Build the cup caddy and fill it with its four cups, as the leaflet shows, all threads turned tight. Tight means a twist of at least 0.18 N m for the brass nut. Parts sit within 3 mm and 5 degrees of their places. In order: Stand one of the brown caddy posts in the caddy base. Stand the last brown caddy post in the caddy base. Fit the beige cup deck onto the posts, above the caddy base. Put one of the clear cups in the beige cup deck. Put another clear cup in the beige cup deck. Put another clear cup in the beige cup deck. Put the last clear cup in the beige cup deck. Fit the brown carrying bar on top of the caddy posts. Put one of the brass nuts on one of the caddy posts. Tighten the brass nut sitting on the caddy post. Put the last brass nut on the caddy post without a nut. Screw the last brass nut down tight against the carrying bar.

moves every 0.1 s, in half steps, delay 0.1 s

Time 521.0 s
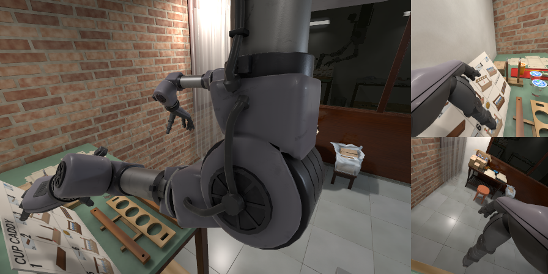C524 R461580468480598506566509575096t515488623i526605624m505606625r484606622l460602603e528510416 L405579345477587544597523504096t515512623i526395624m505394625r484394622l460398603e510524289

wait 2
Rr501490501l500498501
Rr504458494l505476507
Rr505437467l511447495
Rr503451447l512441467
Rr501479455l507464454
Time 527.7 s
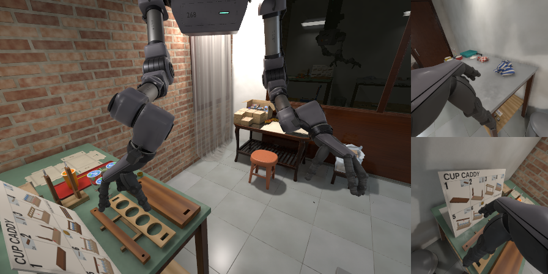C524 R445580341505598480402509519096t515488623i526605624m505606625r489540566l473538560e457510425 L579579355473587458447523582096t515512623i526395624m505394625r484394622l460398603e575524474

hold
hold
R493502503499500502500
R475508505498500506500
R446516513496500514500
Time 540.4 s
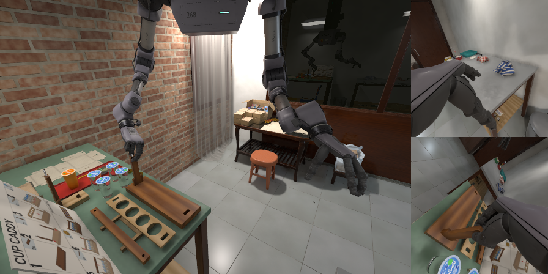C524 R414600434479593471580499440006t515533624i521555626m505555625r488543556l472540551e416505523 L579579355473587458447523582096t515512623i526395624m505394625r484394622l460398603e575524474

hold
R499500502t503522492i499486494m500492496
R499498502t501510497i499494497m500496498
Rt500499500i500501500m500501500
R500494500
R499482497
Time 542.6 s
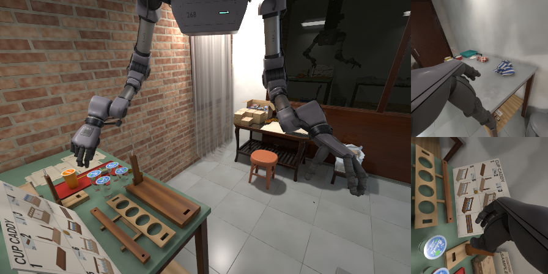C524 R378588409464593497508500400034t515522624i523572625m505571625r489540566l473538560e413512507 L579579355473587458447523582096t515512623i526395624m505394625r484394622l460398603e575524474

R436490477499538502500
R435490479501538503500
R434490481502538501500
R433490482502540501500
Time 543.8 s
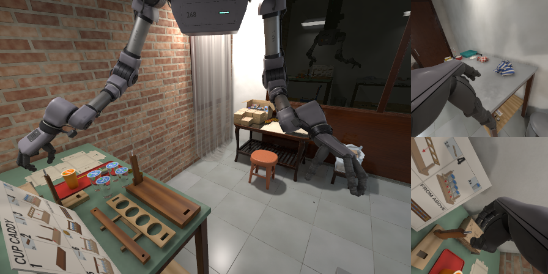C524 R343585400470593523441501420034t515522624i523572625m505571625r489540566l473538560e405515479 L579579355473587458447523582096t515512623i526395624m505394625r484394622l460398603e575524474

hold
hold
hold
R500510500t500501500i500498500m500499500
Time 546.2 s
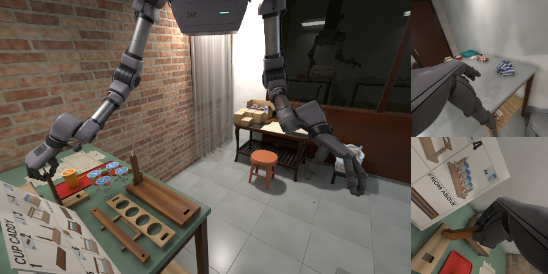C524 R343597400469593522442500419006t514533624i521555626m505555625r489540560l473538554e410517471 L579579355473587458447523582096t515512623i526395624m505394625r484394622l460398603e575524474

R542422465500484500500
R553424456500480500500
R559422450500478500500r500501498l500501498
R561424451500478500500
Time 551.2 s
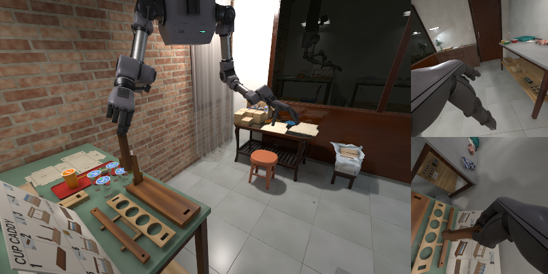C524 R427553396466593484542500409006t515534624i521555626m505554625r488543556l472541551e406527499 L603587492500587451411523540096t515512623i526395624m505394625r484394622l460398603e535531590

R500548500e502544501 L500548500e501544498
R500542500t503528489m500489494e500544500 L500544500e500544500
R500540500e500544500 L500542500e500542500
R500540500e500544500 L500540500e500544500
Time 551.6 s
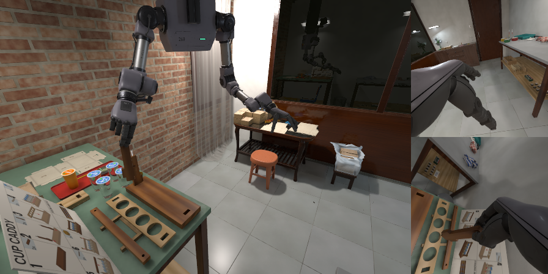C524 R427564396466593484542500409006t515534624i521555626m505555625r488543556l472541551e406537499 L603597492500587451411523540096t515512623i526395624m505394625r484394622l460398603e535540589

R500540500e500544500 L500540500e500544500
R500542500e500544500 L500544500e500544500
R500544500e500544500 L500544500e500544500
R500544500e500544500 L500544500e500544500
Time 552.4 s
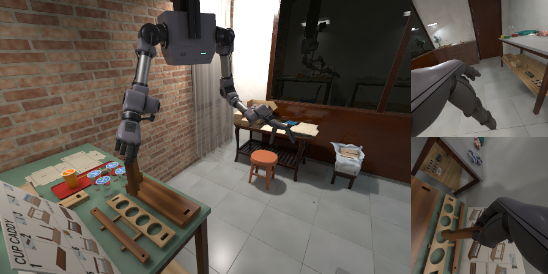C524 R427582396466593484542500409006t515534624i521555626m505555625r488543556l472541551e406555499 L603615492500587451411523540096t515512623i526395624m505394625r484394622l460398603e535559589

R500536500e499544497 L500536500e501544503
R500526500e498538496 L500528500e499538504
R500512500e499520497 Le501520503
hold
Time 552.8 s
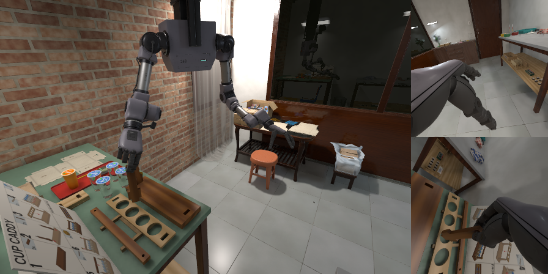C524 R427589396466593484542500409006t515534624i521555626m505555625r488543556l472541551e406563499 L603622492500587451411523540096t515512623i526395624m505394625r484394622l460398603e535567590

L500500500
hold
hold
R514500497500496500500
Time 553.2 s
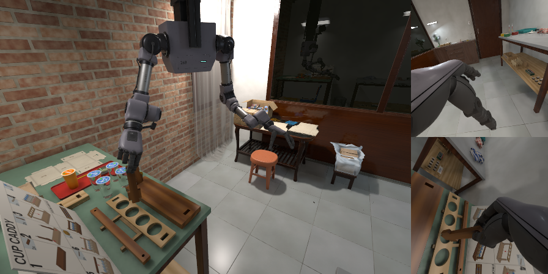C524 R427589396466593484542500409006t515534624i521555626m505555625r488543556l472541551e406564499 L603623492500587451411523540096t515512623i526395624m505394625r484394622l460398603e535568590

R531500496500492500500
R558500492500484500500
R580500490500476500500
R596498488500472500500
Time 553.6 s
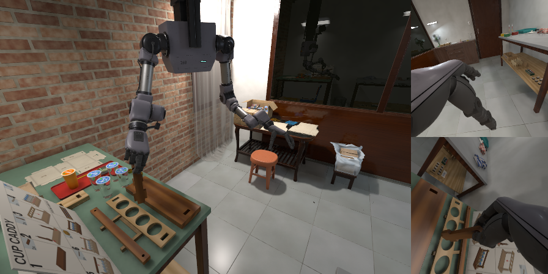C524 R435589395467593482549500413006t515534624i521555626m505555625r488543556l472541551e412565498 L602623492500587451411523540096t515512623i526395624m505394625r484394622l460398603e535568590

R601498487500470500500
R603498488500470500500
R601498487500470500500
R599500488500470500500
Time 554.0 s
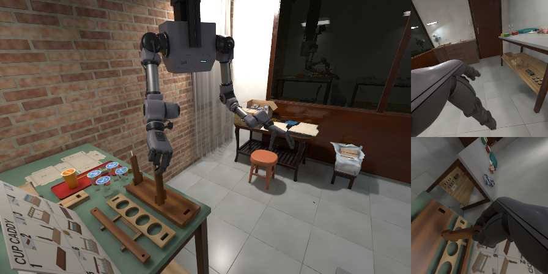C524 R459589391472593474568501427006t515534624i521555626m505555625r488543556l472541551e433565494 L603623492500587451411523540096t515512623i526395624m505394625r484394622l460398603e535568590

R591502488501472498500
R570508491501478498500
R552512493498484499500
R528518497
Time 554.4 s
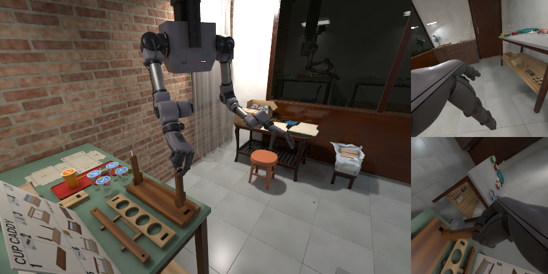C524 R473590389476593471579501438006t515534624i521555626m505555625r488543556l472541551e442563491 L603623492500587451411523540096t515512623i526395624m505394625r484394622l460398603e535568590

R510518499
R500514500
R497508501
R500506500
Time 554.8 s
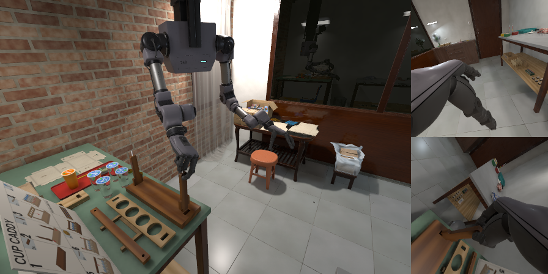C524 R476593389477593470580500440006t515534624i521555626m505555625r488543556l472541551e445562492 L603623492500587451411523540096t515512623i526395624m505394625r484394622l460398603e535568590

hold
R498502499
hold
hold
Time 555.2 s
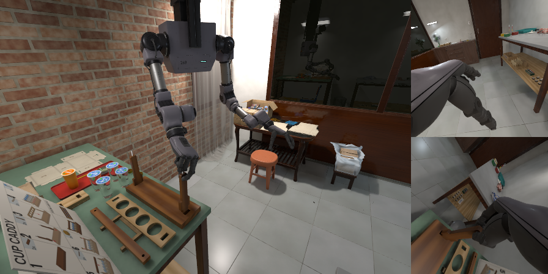C524 R476594389477593470580500440006t515534624i521555626m505555625r488543556l472541551e444563492 L603623492500587451411523540096t515512623i526395624m505394625r484394622l460398603e535568590

hold
R501502498501498498500
R503504495503498495500
R503506492504498493500
R502506494503498495500
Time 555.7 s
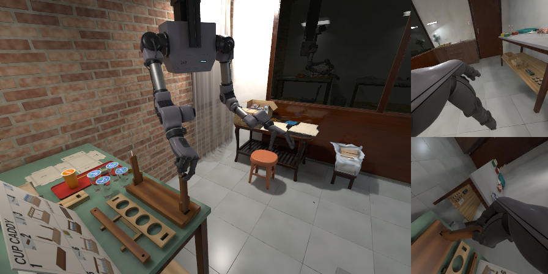C524 R476595388479593470581499441006t515534624i521555626m505555625r488543556l472541551e444562491 L603623492500587451411523540096t515512623i526395624m505394625r484394622l460398603e535568590

R501506498
R502508501
R502510501
R499512502t505528488i499482492
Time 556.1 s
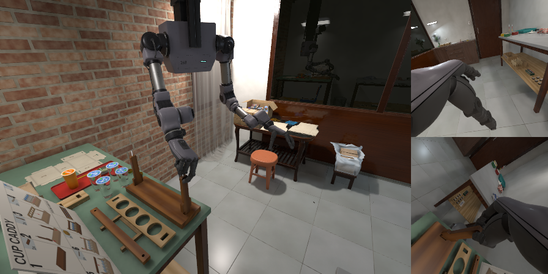C524 R476596388481594471581498441006t515534624i521555626m505555625r488543556l472541551e443562490 L603623492500587451411523540096t515512623i526395624m505394625r484394622l460398603e535568590

R500512500
R500512500
R500510500
R500512500
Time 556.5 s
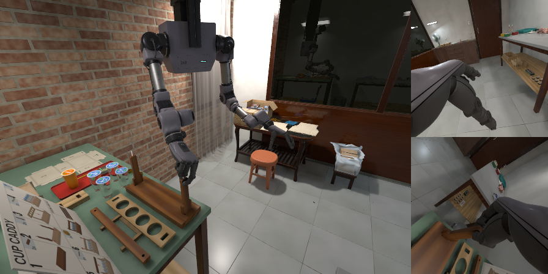C524 R476599388481594471581498441006t515534624i521555626m505555625r488543556l472541551e443562490 L603623492500587451411523540096t515512623i526395624m505394625r484394622l460398603e535568590

R500512500
R500510500
hold
hold
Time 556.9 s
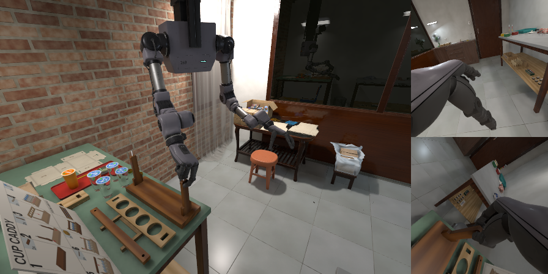C524 R476600388481594471581498441006t515534624i521555626m505555625r488543556l472541551e443562490 L603623492500587451411523540096t515512623i526395624m505394625r484394622l460398603e535568590

Rt503522492i499486494m500491496
R499502502t501509497i500494498m500497498
Rt500499500i500501500m500501500 L500500500
R499498502
R498486499i500501500m500501500
R497476498500504500500t500500499
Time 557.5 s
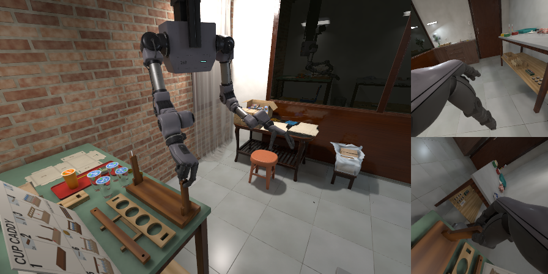C524 R476599388481594472581499441010t515531624i521557626m505557625r488543556l472541551e442562490 L603623492500587451411523540096t515512623i526395624m505394625r484394622l460398603e535568590

R487480491501514498500t500498500i500502500m500502500
R475494486505526496500t500494500i501508499m500507500r500499502l500499502
R465508480508532495500t500492500i501511499m500510500r500498506l500499504
R464518479506536494500t500491500i501512499m500511500r500497507l500499504
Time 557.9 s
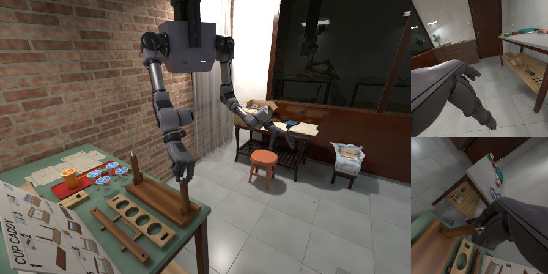C524 R473597386480595476573498432019t515528624i522562626m505561625r488542557l472540552e442562489 L603623492500587451411523540096t515512623i526395624m505394625r484394622l460398603e535568590

R464522479505536496500t500491500i501511500m500511500r500498506l500499504
R464524482505536496500t500490500i501510500m500511500r500500504l500499504
R463522480503534495500t500489500i501510500m500511500r500500503l500499503
R462524482504536493500t500489500i501510500m500511500l500499502
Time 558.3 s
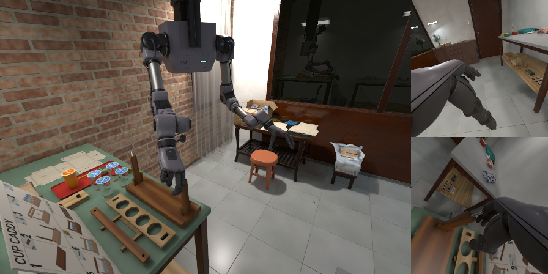C524 R465602382478597485554499416045t515516624i523576625m505576625r489540565l473539558e440561486 L603623492500587451411523540096t515512623i526395624m505394625r484394622l460398603e535568590

R462524485504536493500t500489500i501511500m500511500
R465522487502536494500t500489500i501511500m500511500
R463522490502536494500t500489500i501511500m500511500
R462522492502534494500t500489500i501510500m500510500
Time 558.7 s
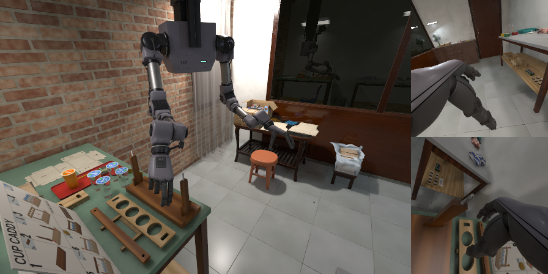C524 R457607380480598493530499405073t515502624i524590625m505590625r489540566l473538559e438560484 L603623492500587451411523540096t515512623i526395624m505394625r484394622l460398603e535568590

R461522494503536492500t500494500
R462522497502536494500t500499500
R460524500500536493500
R460524503500536493500
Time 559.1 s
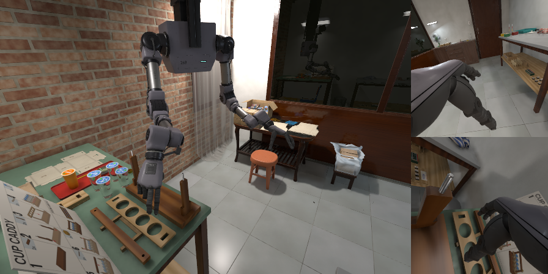C524 R449612379485599499502500400088t515495624i525598625m505598625r489540566l473538559e435560482 L603623492500587451411523540096t515512623i526395624m505394625r484394622l460398603e535568590

R460524507500536493500
R461522508500534493500
R460522510500534493500
R461522513498534492500
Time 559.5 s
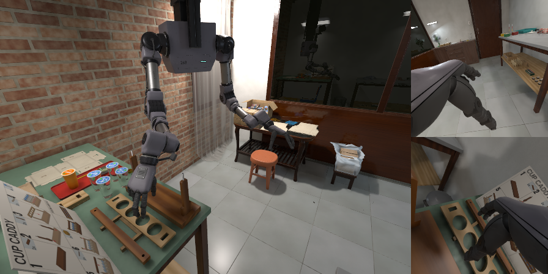C524 R440617381491600502476500403088t515495624i525598625m505598625r489540566l473538559e432560483 L603623492500587451411523540096t515512623i526395624m505394625r484394622l460398603e535568590

R461524513497536493500
R462524514497536493500
R464522512497534493500
R464522512499530494500
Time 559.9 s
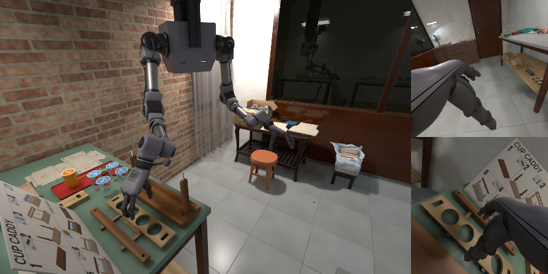C524 R434621383497600502455500411088t515495624i525598625m505598625r489540566l473538559e430561484 L603623492500587451411523540096t515512623i526395624m505394625r484394622l460398603e535568590

R469526511498526496500
R478528507498520496500
R490526505
R496520502500504500500
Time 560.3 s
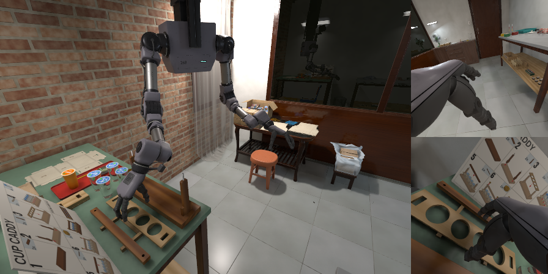C524 R428626385500600501441501419088t515495624i525598625m505598625r489540566l473538559e428561484 L603623492500587451411523540096t515512623i526395624m505394625r484394622l460398603e535568590

hold
R502504501
hold
hold
R500508500t500503500i500496500m500497500
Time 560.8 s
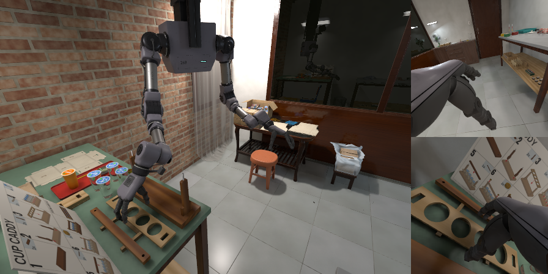C524 R428628385500600501440500420088t515495624i525598625m505598625r489540566l473538559e429561484 L603623492500587451411523540096t515512623i526395624m505394625r484394622l460398603e535568590

R499518502498500499500t500507500i499493500m500493500
R499528502t500509500i499491500m500490500
R499532502t500510500i499490500m500489500
R500526500500502500500t500503500i500499500m500499500
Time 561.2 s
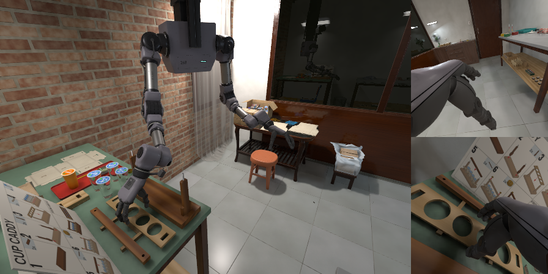C524 R428632386500600500440500420071t515503625i524590625m505589625r489540566l473538559e429561483 L603623492500587451411523540096t515512623i526395624m505394625r484394622l460398603e535568590

R499514497t500508500i500496500m500497500r500500499
R498508499t501517499i499492500m500492499r500500497l500500498
Rt502528497i499486500m500486498
Rt502528496i499486499r500500497l500500497
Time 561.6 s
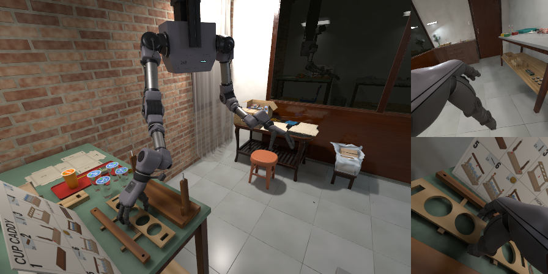C524 R428635385500600500440500420063t515508624i524586625m505586625r489540564l473538558e431560481 L603623492500587451411523540096t515512623i526395624m505394625r484394622l460398603e535568590

Rt502530495i499484498m500485497r500500497
Rl500500498
Ri499485499r500500497l500500498
Rl500500498
Rt502528496i499486499m500486498r500501497l500501498
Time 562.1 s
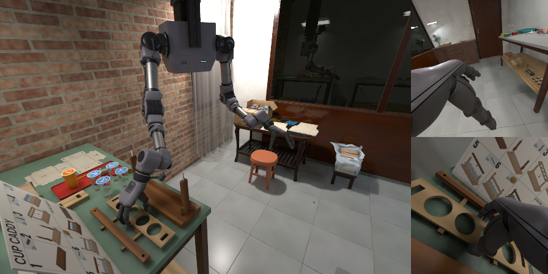C524 R428635385500600500440500420062t515508624i524585625m505585625r489540559l473538554e431560481 L603623492500587451411523540096t515512623i526395624m505394625r484394622l460398603e535568590

R500498500t502525497i499487499m500488498l500501498
R500484500t501523497i499488499r500501498l500501498
R500466500t501522498m500489499r500501499
R500440500i499489500r500501499l500501499
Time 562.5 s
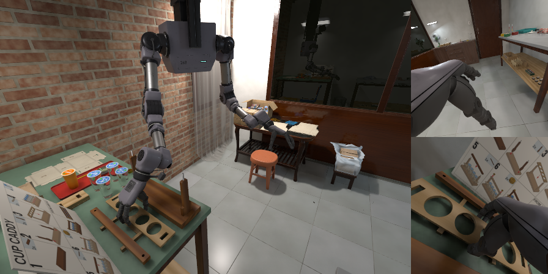C524 R428632386500600500439500420063t514508624i524585625m505586625r488541557l473539552e430560483 L603623492500587451411523540096t515512623i526395624m505394625r484394622l460398603e535568590

R500420500t502522498r500502499
R500406500
R501400498t503525497i499488499m500488498
R501398498t503527497i499486499m500487498
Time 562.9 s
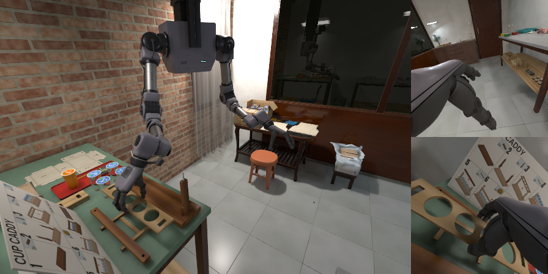C524 R428617386500600500440500420063t514508624i524585626m505586626r488543556l472540551e426562486 L603623492500587451411523540096t515512623i526395624m505394625r484394622l460398603e535568590

R500396500t503528496m500486497
R506394506t502528496
R512396518
R526410541t502527497m500487498
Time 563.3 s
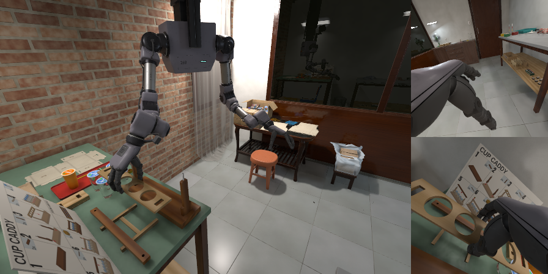C524 R428595387500600500440500420062t515508624i524585626m505585625r488543556l472540551e424562485 L603623492500587451411523540096t515512623i526395624m505394625r484394622l460398603e535568590

R541428565
R554458583
R557480585
R551496576
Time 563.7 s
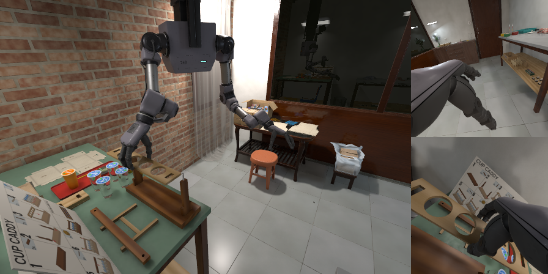C524 R437582400500600499440500420062t515508624i524585626m505585625r488543556l472540551e429564491 L603623492500587451411523540096t515512623i526395624m505394625r484394622l460398603e535568590

R538506558t502529496
R522516536t503530495m500486497
R511518517i499485498
R503516502i499485499
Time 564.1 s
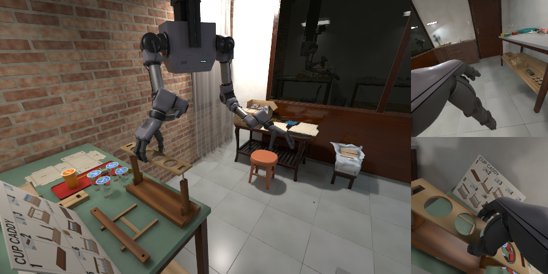C524 R444584411500600500439500420062t515508624i524585626m505585625r488543556l472540551e438567502 L603623492500587451411523540096t515512623i526395624m505394625r484394622l460398603e535568590

R501510498t502528496i499486499
R500506500t502527497i499487499m500487498
R500504500t502525497m500488498
Rt502524497i499488499m500489498
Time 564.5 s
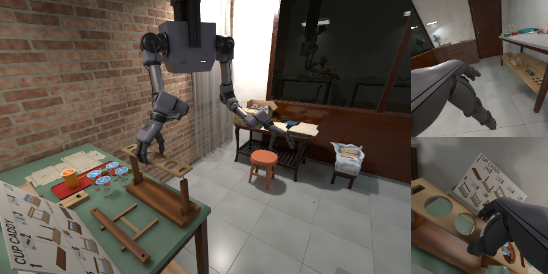C524 R444586411500600500440500420062t515508624i524585625m505585625r488543556l472540551e438567504 L603623492500587451411523540096t515512623i526395624m505394625r484394622l460398603e535568590

Rt502523497i499489499
Rt502522498
hold
R500502500
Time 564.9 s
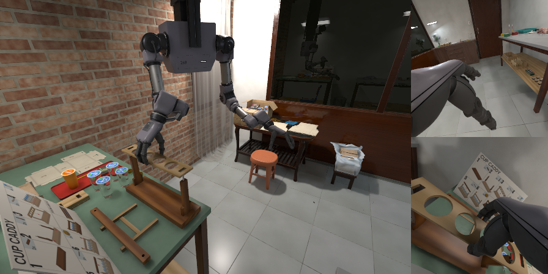C524 R444586411500600500440500420063t515508624i524585625m505585625r488543556l472540551e438567504 L603623492500587451411523540096t515512623i526395624m505394625r484394622l460398603e535568590

R500512500t502523498
R500526500t502526497i499488500m500488498
R502536501t502528496i499487499
R502538501t502529496m500487498
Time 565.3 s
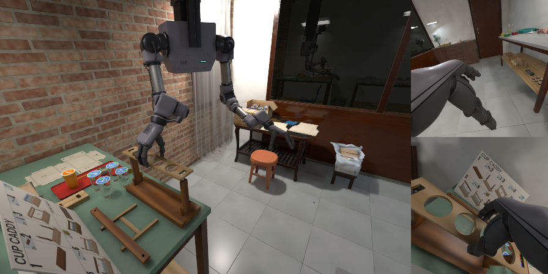C524 R444590411500600500440500420063t515508624i524585625m505585625r488543556l472540551e437568504 L603623492500587451411523540096t515512623i526395624m505394625r484394622l460398603e535568590

R500532500i499486499
R498524499
R498512499t502527496i499487499
Rt502527497
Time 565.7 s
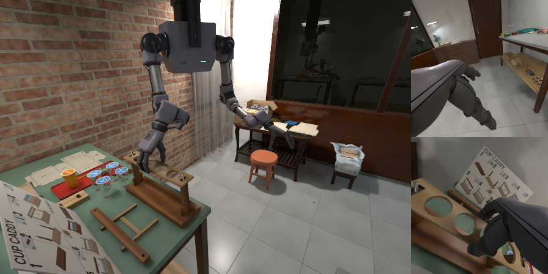C524 R444596411500600500439500420062t515508624i524585625m505585625r488543556l472540551e437568506 L603623492500587451411523540096t515512623i526395624m505394625r484394622l460398603e535568590

hold
R500500500t502526497i499488499m500488498
R500502500t502525497
R502514501502500501500
R502528501
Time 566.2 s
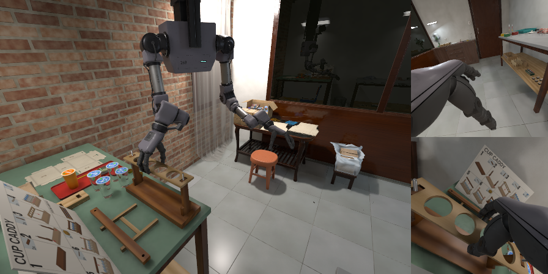C524 R444597411500600500440500420062t515508624i524585625m505585625r488543556l472540551e436568506 L603623492500587451411523540096t515512623i526395624m505394625r484394622l460398603e535568590

R502548501
R500562500
R500570500
R500572500
